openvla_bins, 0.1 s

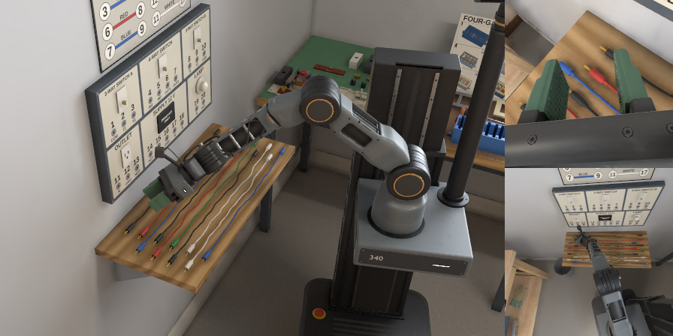R -265 82 1666, -81 58 2, -38 -55 74, 46. Base. Camera 1213, 3 -79 -62

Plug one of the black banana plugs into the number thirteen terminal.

123 134 135 131 121 125 125 128 128 128
